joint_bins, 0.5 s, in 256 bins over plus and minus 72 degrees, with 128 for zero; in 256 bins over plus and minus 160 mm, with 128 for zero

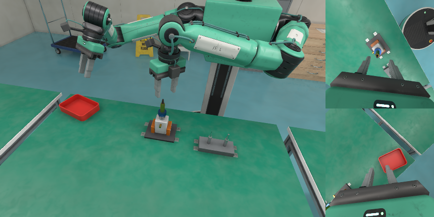R joints 51 63 -26 103 -122 105 45, 605 -519 210, 37 -19 -91, -45 -90 0, 35. L joints 90 -12 -74 60 83 -102 123, 594 -197 200, -1 -2 -100, -78 62 -1, 55. Torso joints 561. Camera 1136 -44 580, -74 -22 -63, -32 95 4

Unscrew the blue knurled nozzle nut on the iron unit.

128 128 128 128 128 128 128 81 121 125 123 123 122 134 125 127 128
